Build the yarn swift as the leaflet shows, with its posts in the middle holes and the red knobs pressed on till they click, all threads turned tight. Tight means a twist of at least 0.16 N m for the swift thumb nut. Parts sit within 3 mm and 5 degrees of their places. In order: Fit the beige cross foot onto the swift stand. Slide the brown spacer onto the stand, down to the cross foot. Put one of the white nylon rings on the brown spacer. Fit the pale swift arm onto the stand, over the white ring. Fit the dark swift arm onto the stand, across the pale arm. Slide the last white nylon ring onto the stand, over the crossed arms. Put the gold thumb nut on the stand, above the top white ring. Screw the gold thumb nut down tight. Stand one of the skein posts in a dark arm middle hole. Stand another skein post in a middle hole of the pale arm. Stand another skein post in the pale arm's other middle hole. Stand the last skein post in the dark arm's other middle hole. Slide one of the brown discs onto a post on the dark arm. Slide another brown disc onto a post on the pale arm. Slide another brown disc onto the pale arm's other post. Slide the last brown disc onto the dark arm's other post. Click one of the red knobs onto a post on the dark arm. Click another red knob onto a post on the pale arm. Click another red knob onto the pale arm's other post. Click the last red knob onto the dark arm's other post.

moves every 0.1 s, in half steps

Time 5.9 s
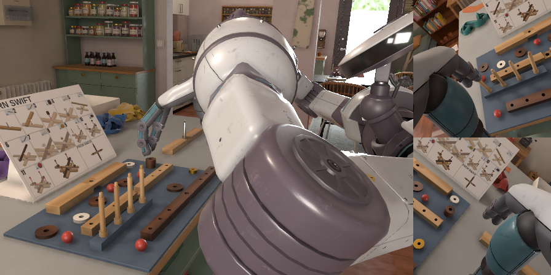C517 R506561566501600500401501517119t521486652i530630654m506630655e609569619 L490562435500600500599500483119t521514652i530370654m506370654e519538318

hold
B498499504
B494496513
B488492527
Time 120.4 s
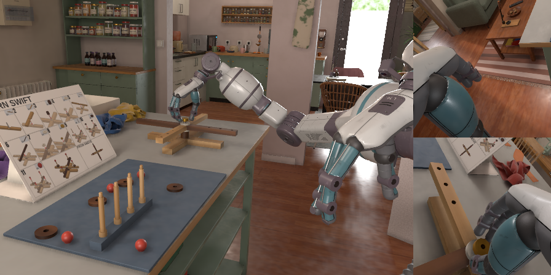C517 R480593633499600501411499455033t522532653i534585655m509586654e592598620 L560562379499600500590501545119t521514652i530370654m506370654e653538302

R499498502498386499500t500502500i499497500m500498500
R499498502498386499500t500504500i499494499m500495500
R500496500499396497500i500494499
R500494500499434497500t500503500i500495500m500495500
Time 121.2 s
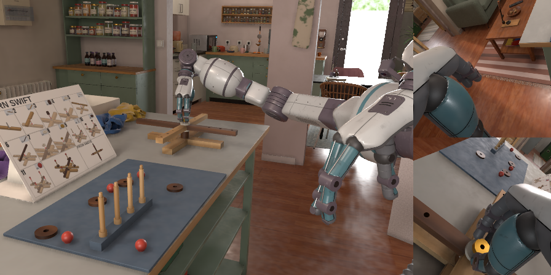C517 R480593634499600500479500402021t522537652i533577654m509579654e576574618 L560562379500600500590500545119t521514652i530370654m506370654e653538302

R498500499498542499500t501518495i499493498m500493497
R499502497501584498500t502520494i499492498m500491496e559590514
R503502499500608500500t502522492i498490497m500489495
R502502501499614502500t503526491i498489496m499488495
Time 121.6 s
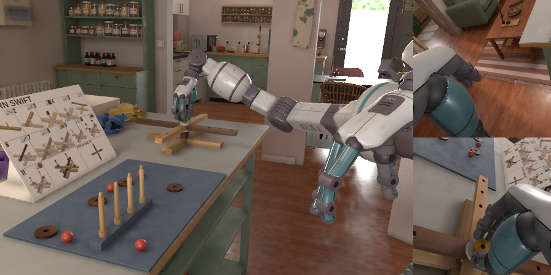C517 R480593633500600500437500423019t522538652i533576654m509579653e585588620 L560562379500600500590500545119t521514652i530370654m506370654e653538302

R500502500499614502500t503524492
R501502498499614502500t502523492m499488495
R500502500501612503500i499490496
R500502500501610503500t502522493i499490497m500489496e538528502
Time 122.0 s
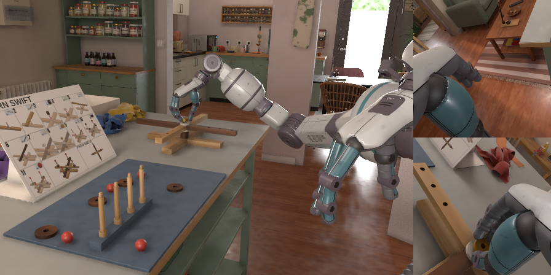C517 R480593633499600499400499492019t522539652i533577653m509579653e596603620 L560562379500600500590500545119t521514652i530370654m506370654e653538302

R500500500501610503500t502521493
R500500500499610502500i498491497
R500500500500610500500t502520493
R500500500501612498500t501519494
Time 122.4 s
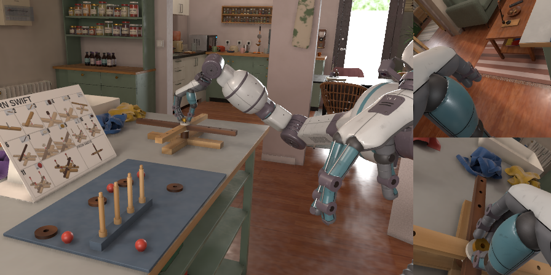C517 R480593633498600499423499564019t522539652i533577654m509579654e597603620 L560562379500600500590500545119t521514652i530370654m506370654e653538302

R500500500501606498500t501515496i499493498m499492497e457444504
R501498498503566499500t500505499i500498500m500497499
R501498498501516498500t500500499i500501500m500501500
R502500501501454498500t500499500
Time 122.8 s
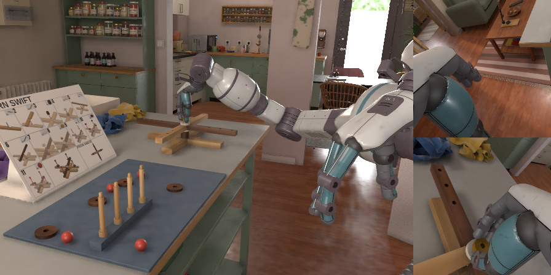C517 R480593633498600500461499592021t522538652i534578654m509581654e592596621 L560562379500600500590500545119t521514652i530370654m506370654e652538302

R502502501501408498500
R504502502500388500500t500499500i500501500m500501500
R502500501500386500500t499498500i500502500m500503500e530532498
R500500500499388502500t499497500i500503500m500504500
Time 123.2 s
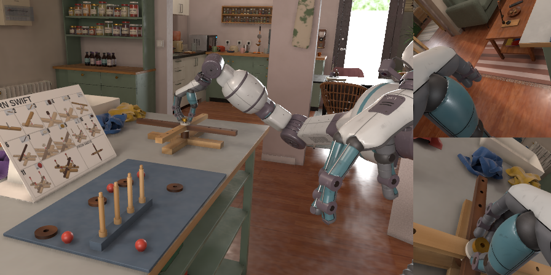C517 R480593633500600501411499546025t522536652i534581654m509582654e598603620 L560562379500600500590500545119t521514652i530370654m506370654e653538302

R500500500497388501500
R501500503497390501500t500498500m500501500
R499500502497390501500t500498500i500502500
R499500502497388501500
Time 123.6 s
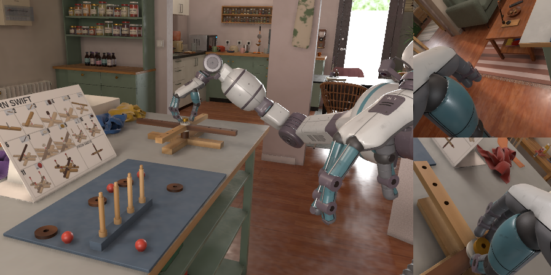C517 R480593633500600501404500472030t522533652i534583654m509585654e595601620 L560562379499600500590500545119t521514652i530370654m506370654e653538302

R497498501497386501500t500498501m500501501
R497496501498386499500t499501501i500499501m500498501
R497496501498386499500t500503501i500497501m500495501
R499496502500398500500t500505500i500496500m500494499
